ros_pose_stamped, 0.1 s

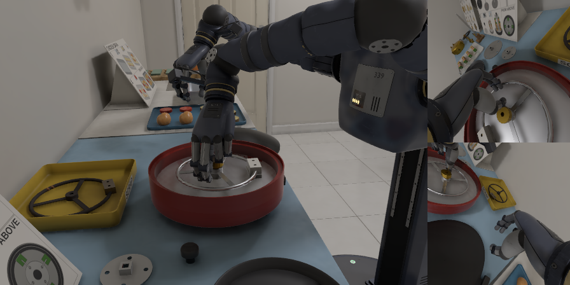R 523 -216 163, 0 0 -100, 91 41 0, 36, tips 16 21 124, 23 73 126, 6 73 125, -10 40 66, -21 39 60. L 581 106 85, 0 0 -100, -53 -85 0, 23, tips 16 -31 123, 23 -68 124, 6 -70 124, -10 -43 55, -22 -41 51. Base. Camera 735 684 376, -26 -89 -36, -95 30 -4
right_pose: {position: {x: 0.5226, y: -0.2157, z: 0.1628}, orientation: {x: 0.543, y: 0.840, z: 0.001, w: 0.001}}
right_gripper: {position: 0.0363}
right_thumb: {thumb_x: 0.0156, thumb_y: 0.0214, thumb_z: 0.1238}
right_index: {index_x: 0.0234, index_y: 0.0726, index_z: 0.1258}
right_middle: {middle_x: 0.0059, middle_y: 0.0728, middle_z: 0.1250}
right_ring: {ring_x: -0.0100, ring_y: 0.0403, ring_z: 0.0660}
right_little: {little_x: -0.0215, little_y: 0.0393, little_z: 0.0599}
left_pose: {position: {x: 0.5805, y: 0.1063, z: 0.0846}, orientation: {x: -0.962, y: 0.273, z: 0.000, w: 0.001}}
left_gripper: {position: 0.0227}
left_thumb: {thumb_x: 0.0164, thumb_y: -0.0312, thumb_z: 0.1229}
left_index: {index_x: 0.0232, index_y: -0.0677, index_z: 0.1242}
left_middle: {middle_x: 0.0062, middle_y: -0.0702, middle_z: 0.1243}
left_ring: {ring_x: -0.0102, ring_y: -0.0428, ring_z: 0.0555}
left_little: {little_x: -0.0218, little_y: -0.0415, little_z: 0.0507}
base: {forward: 0.0000, left: 0.0000, turn_left: 0.000}

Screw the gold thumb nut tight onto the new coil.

right_pose: {position: {x: 0.5226, y: -0.2164, z: 0.1627}, orientation: {x: 0.543, y: 0.840, z: 0.001, w: 0.000}}
right_gripper: {position: 0.0367}
right_thumb: {thumb_x: 0.0154, thumb_y: 0.0215, thumb_z: 0.1238}
right_index: {index_x: 0.0234, index_y: 0.0727, index_z: 0.1258}
right_middle: {middle_x: 0.0059, middle_y: 0.0729, middle_z: 0.1249}
right_ring: {ring_x: -0.0100, ring_y: 0.0403, ring_z: 0.0656}
right_little: {little_x: -0.0212, little_y: 0.0393, little_z: 0.0599}
left_pose: {position: {x: 0.5822, y: 0.0914, z: 0.0844}, orientation: {x: -0.962, y: 0.273, z: -0.001, w: 0.002}}
left_gripper: {position: 0.0292}
left_thumb: {thumb_x: 0.0184, thumb_y: -0.0242, thumb_z: 0.1239}
left_middle: {middle_x: 0.0062, middle_y: -0.0702, middle_z: 0.1242}
left_ring: {ring_x: -0.0104, ring_y: -0.0428, ring_z: 0.0556}
left_little: {little_x: -0.0211, little_y: -0.0406, little_z: 0.0513}
